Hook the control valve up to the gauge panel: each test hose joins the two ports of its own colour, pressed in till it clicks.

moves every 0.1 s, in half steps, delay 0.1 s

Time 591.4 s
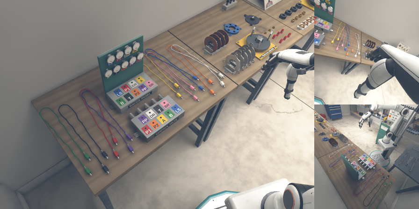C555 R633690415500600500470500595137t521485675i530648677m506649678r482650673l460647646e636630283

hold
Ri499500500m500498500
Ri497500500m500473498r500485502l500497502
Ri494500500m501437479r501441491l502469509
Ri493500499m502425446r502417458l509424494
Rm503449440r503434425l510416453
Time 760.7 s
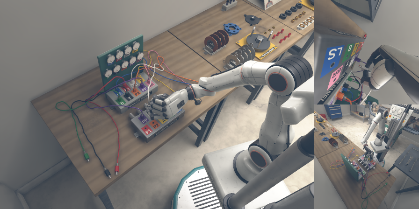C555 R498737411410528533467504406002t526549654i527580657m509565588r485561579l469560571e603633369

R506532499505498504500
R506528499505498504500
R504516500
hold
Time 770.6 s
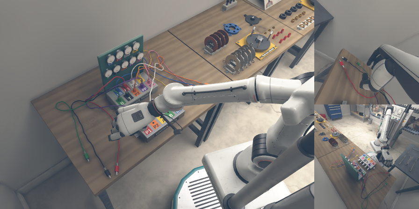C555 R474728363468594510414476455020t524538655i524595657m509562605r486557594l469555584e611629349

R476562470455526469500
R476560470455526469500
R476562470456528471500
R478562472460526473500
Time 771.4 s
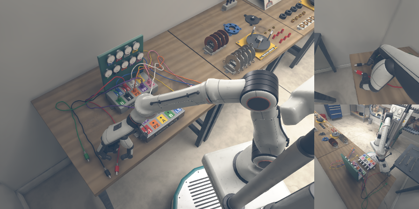C555 R466754348502592460400500495020t524538655i524595657m509562605r486557594l469555584e580638357

R502508496
R502502499
hold
hold
hold
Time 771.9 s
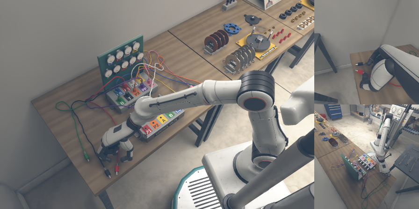C555 R466756348502591459400500496020t524538655i524595657m509562605r486557594l469555584e578639358

hold
R503498501
hold
R503498501
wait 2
R504514495t500505500i501495500
R506532487
R505540482i501495500
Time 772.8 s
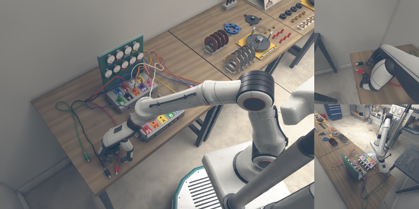C555 R466757348501591459400500496018t524539655i524594657m509562605r486557594l469555584e578639358

R504536483t500502500i500495500
R504528488i500495500
R505516492t500502500i500495500
R502506496t500503500i501495500
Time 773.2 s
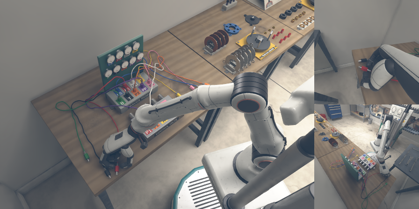C555 R467766344502591459400500495010t524543655i525587657m509562605r486557594l469555584e574641358

Rt500504500i500499500
Rt500504500i500501500
Rt500504500
Rt500504500
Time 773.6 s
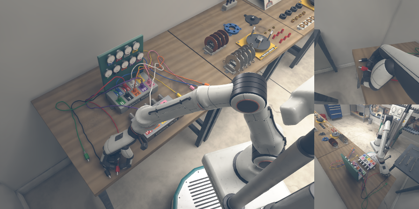C555 R467767344502591459400500496005t524548655i525585657m509562605r486557594l469555584e573642358

Rt500500499
Rt501507496i502491496m500500498r500500498l501500498
Rt502513493i503485492m500499495r500500496l501501496
Rt501509496i501490495r500500496
Rt501510496i501491496m500500495r500500496l501501496
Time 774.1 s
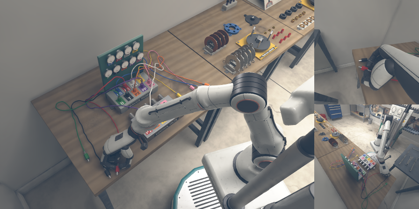C555 R467767344502591459400500496000t525551654i526582655m509561603r486557591l470556582e574642358

Rm500500495r500500496l501501497
Rt501511495i502491496m500500496r500500496l501501497
Rm500500496r500501496l500501497
R502494499m500500496r499501496l500501497
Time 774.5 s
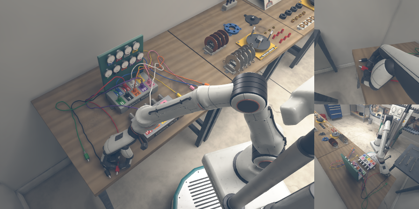C555 R467766344501591459400500496000t525551654i526582655m509561597r486557587l470557578e574641358

R502488499m500500496r499501496l500501497
R503472501501498502500i501490496m500501497l500501497
R505456504505496504500m500501497r500502498l500501498
R509442506514490510500
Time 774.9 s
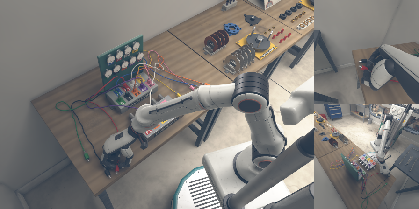C555 R467764344501591460400499495000t525551654i526582656m509562591r486558582l469559574e575641357

R511436510520484516500t501512495i502488495m500502498r500502498
R515434512527478524500t502515493i503486493m500502499r499502499
R520438516534474528500t502517492i503484491r499502499
R521438518538472530500i503485492
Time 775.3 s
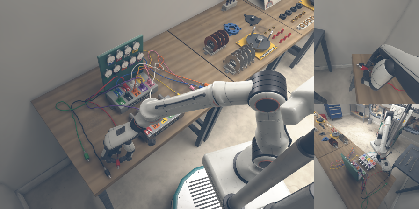C555 R468751347493596473402488483000t525551654i526582657m509564589r486560580l469560573e586635354

R521438518539472532500t502516493r500501499l500500499
R519438519537470533500
R521440518537470533500t502519491i503482490
R521440518539470532500t502521489i503480488l501500500
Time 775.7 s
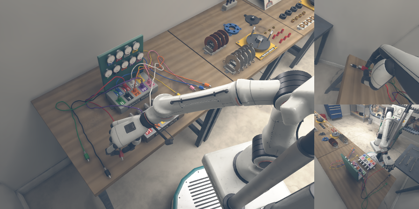C555 R471737352472596498413474458000t525552654i526582657m509564589r486561579l468560572e601630351

R521442518539470532500i504480488
R520444521539472532500t503521488i503479487m500500501r500500501l501500501
R525446525538472530500t503522488i499479487r500499501l501499501
R534454535536472532500i502478486
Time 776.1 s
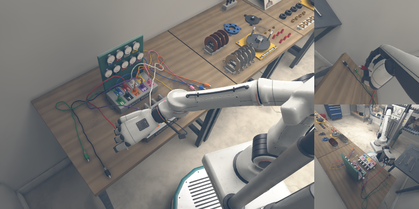C555 R474725356450585514430470435000t525552655i530582657m509564589r486562579l469560572e615629347

R542468549536472532500t504523487
R555492565538472530500
R564514576537472529500t504524486i505477486
R566540579535472530500
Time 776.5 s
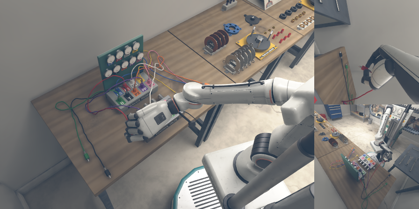C555 R482715367424561523456479413000t525552655i526582657m509564590r486561580l469559573e623629344

R560562578534474528500t504525485i505476485
R547574567532480525500
R534576554526484519500
R516566537517488513500m500500499r499501499l500501500
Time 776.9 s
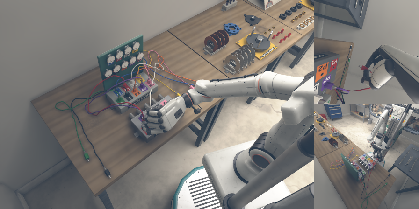C555 R494725383409536519478495403000t525552655i526582657m509564590r486561580l469559573e613629351

R500550523510494505500
R493532511506498501500
R495518503
R497508499
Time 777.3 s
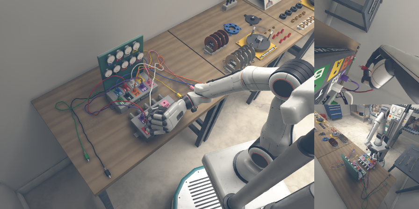C555 R494736389405527516484503401000t525552655i526582657m509564589r485561580l468560573e603632364

hold
hold
hold
hold
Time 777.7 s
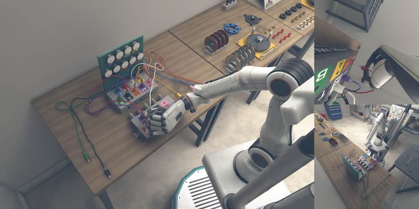C555 R494737389405528517484504401000t525552655i526582657m509564589r485561580l468560573e602632364

hold
R503512501498500501500
R506526501
R506530501496500500500
R504528502
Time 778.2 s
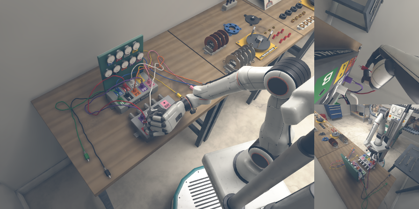C555 R494740389405528516484503401000t525552655i526582657m509564589r485561580l468560573e600633367

R504516502
hold
hold
R502498499
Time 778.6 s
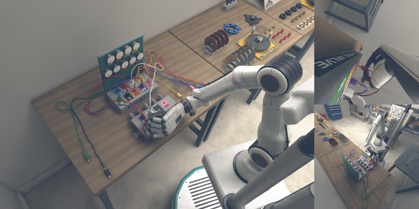C555 R494744389405528516484501401000t525552655i526582657m509564589r485561580l468560573e597635370

hold
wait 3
R503500501
R503506501499500503500
R504514500
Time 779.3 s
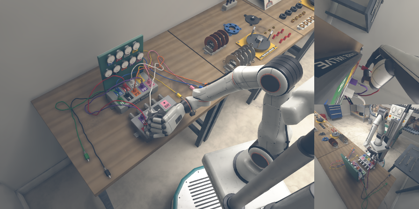C555 R494744389405528516484501401000t525552655i526582657m509564589r485561580l468560573e597635370

R504520500
R504518500
R504514500
hold
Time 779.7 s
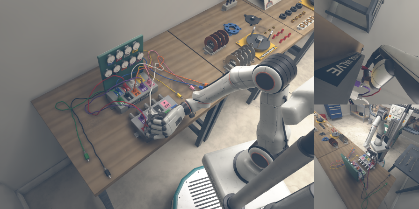C555 R495747389405527516484501401000t524552654i526582657m509564589r485561580l468560573e595636373

hold
hold
R504512500
R506520501
R505524504
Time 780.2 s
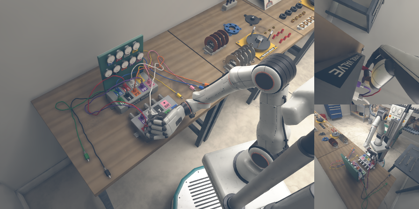C555 R495748389405526516484501401000t523553654i526582657m509564589r485561580l468560573e594636374

R505526504
R505520504t506524486i505474484r500500499
hold
hold
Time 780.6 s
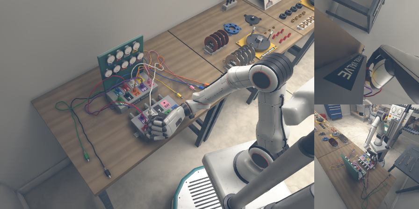C555 R495750389405527515484501401000t520553654i526583658m509564589r485561579l468560572e593637376

hold
R506512501t504513494i503486493
R507506500t501500500i500499500
R515496498t500499500i500501500
R522480493t500498500i499501500
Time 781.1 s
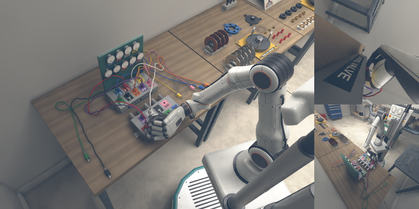C555 R496750389405528516484500401000t520552654i526584659m509564589r485561579l468560572e593637375

R519456486498500497500t500498500i500501499
R510438478495502492500t501494500i499504499m500499505r500498503l501498503
R487422468490506485500t502489500i499509498m500498510r501496505l500498504
R467408459487508480500t502488501i499510499m500497511r500497509l501497508
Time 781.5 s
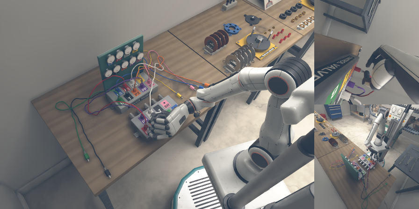C555 R498742387406531516483499402005t521549654i525586658m509564590r485560580l469559573e601633366

R452402454485510476500t502493500m500500508r500500506l501499505
R444404452481510474500m499500506r500500504l501500504
R437418448479510471500r500499504l501500502
R430438445477512467500m500500503r500499504l500500502
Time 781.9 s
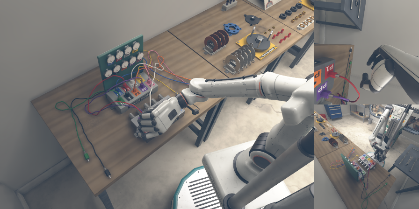C555 R487721376417552519473491404020t523538654i524596657m509562603r486558589l469557581e616629348

R426464442475514464500r500500503l500500502
R425486441473516460500r500500502l500500502
R430508445472518459500i500499500
R437524452469518458500l501499501
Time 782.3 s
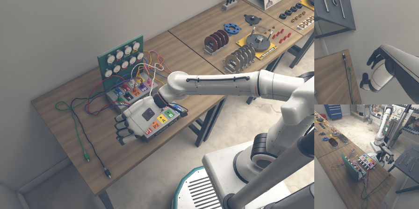C555 R474716365435574516460485410020t523538654i524596657m509562605r486557593l469556583e613629349

R448542462469518458500l501499501
R457556468470518455500
R462566474470518455500
R466568476468518456500
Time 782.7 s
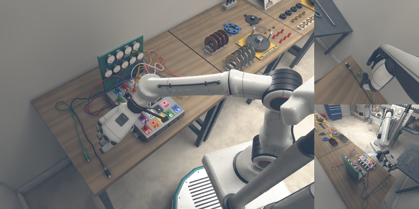C555 R463727354471596503439484422019t523538654i524595657m509562605r486557594l470555585e593633354

R466568476468518456500
R466568476470518455500
R469566477472518459500
R472566478473518460500
